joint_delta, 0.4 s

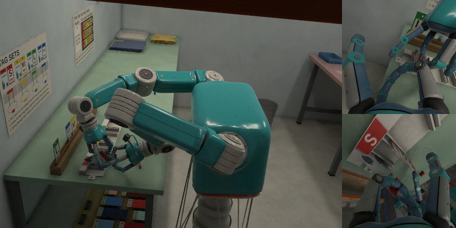R joints 108 5 -94 38 -47 95 50, 462 61 75, -40 3 -92, -92 -3 40, 0, tips 0 -6 112, 75 0 122, 0 6 112, -76 0 122. L joints 118 27 -115 137 -138 99 120, 427 112 78, 88 11 -47, 46 -47 75, 0, tips 0 5 111, 86 0 116, 0 -5 111, -91 0 113. Torso joints 309. Base. Camera 224 1045 788, 0 -89 -46, -100 -4 8

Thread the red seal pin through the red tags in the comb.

R497500499498500500497500t500506495i500500500m500490492r501500500 L440502452460330532722500t500498499i500500500m500502498r500500500 B500500500
